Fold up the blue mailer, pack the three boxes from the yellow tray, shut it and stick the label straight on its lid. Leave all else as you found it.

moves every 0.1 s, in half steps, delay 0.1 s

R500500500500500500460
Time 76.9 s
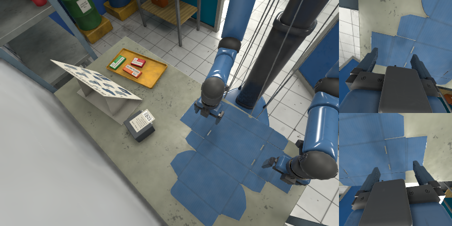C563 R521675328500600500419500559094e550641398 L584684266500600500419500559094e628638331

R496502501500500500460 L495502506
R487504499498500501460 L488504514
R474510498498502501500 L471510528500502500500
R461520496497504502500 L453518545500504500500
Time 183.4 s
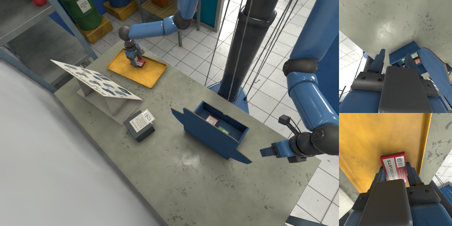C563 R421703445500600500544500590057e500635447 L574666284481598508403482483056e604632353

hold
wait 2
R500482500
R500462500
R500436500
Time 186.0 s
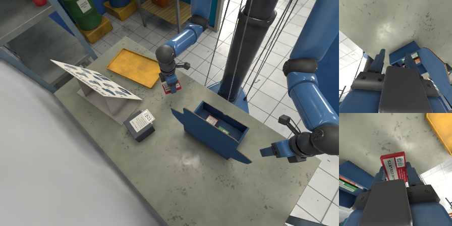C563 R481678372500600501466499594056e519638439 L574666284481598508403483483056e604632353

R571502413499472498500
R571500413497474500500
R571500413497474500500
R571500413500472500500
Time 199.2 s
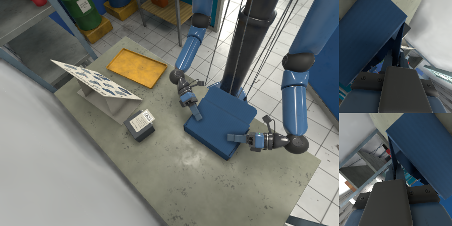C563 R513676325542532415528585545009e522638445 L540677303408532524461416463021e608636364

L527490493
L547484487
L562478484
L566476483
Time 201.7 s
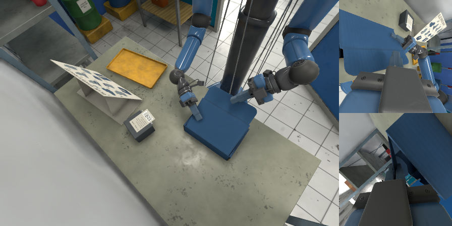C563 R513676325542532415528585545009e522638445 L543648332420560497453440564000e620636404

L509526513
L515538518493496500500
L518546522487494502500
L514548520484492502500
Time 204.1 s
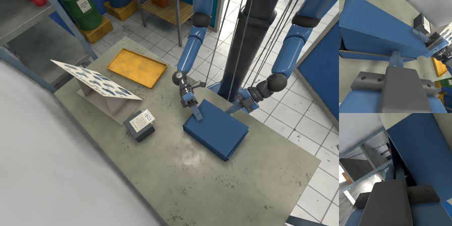C563 R513679326538523410518593532009e523638446 L543679333420553471445457571000e631631416

L510470515
L506454508
L501442502
L494450492504500495500
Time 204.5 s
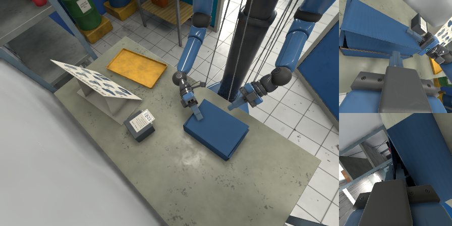C563 R514679326539522411517594531009e523638446 L546672336420553471445457571000e633629421

L486468480508502490500
L474490462512504479500
L466508451516504471500
L471512455514502475500
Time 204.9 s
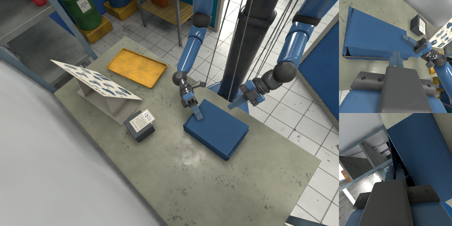C563 R514679326539522411517594531009e523638446 L543665331425561475442458570000e630632413

L480510468510502483500
L491514487506502491500
L500514500502500496500
L502510503
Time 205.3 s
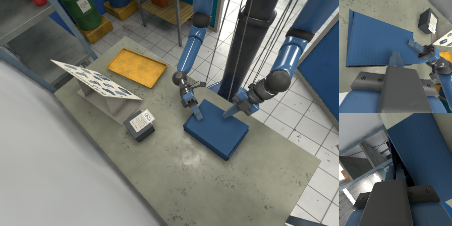C563 R514679326539522411517594531009e523638446 L538668324434573482438460567000e622637400

hold
R501502502500500500500
hold
R501502502500500500510
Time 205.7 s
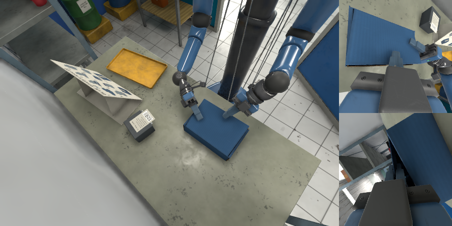C563 R514680326539522410516594530009e523638446 L538669325434573482437460567000e623637400

R501502502500500500507
hold
hold
R498498501
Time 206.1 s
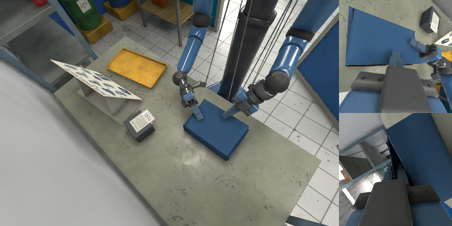C563 R514680327539522410516594530016e523638446 L538669325434573482437460567000e623637400

R496496508
R491492519
R485488538
R478484552
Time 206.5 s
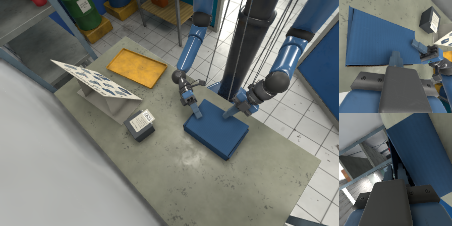C563 R513679330539522411516594531016e524638448 L538669325434573482437460567000e623637400

R477478558
R480474558 L500502500
R485468559 L501514502500502500500
R485468555500502500510 L501528502500504500500
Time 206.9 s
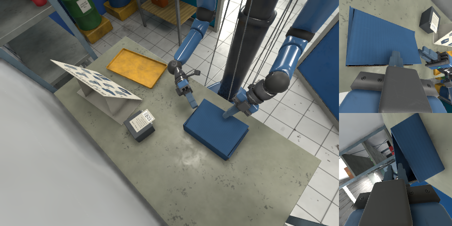C563 R508674342539522410516594531016e530638455 L538670325434573482438460567000e623637400

R460480530501512504500 L502536503502504499500
R431496507501524512500 L505538507
R413506495503534515500 L505540507
R405508493503538515500 L503538505
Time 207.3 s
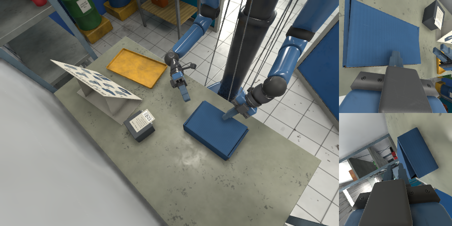C563 R497671348526525407515594529025e535637459 L539677326434573484439460568000e623636401

R403506495502538516500 L502528503
R404504496502538516500 L502516503
R404504496502538516500 L501508502
R406506495504538517500 L500500500
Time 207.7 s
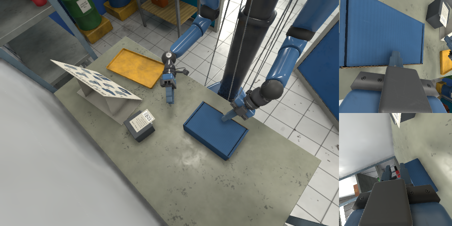C563 R476672347495528404512596527026e535637458 L540683326434573484439460568000e623636402

R419506496503532515500 L500484500
R436504496501526512500 L500470497499502498500
R464502498 L502468489497508495500
R490500500501506502500 L503474476496514491500
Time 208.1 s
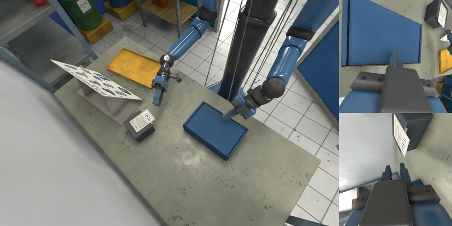C563 R460673346472527408508596526026e532638455 L540679326434574484439461569000e623636402

L504486453492530481500
L506496432489544474500
R499500498 L508500421487550468500
L509502415486554466500
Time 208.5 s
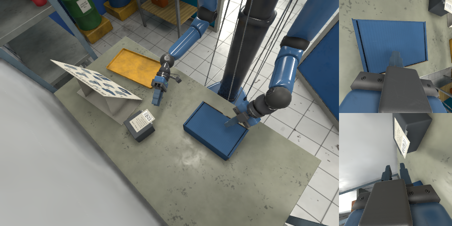C563 R459673347471528408508596526026e531638455 L541676315444583494455475586000e615638390

L509500415486554466500
L510500420486554466500
L510498424484550467500
L509498433487544470500
